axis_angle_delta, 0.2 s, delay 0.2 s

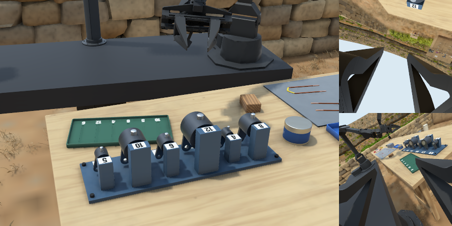R 262 -272 197, 36 93 -8, 91 -36 -20, 66. L 500 181 229, 94 -23 -23, 22 97 -8, 40. Camera 1215 -41 480, -86 20 -48, 22 97 1

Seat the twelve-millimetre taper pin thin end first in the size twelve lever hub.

done
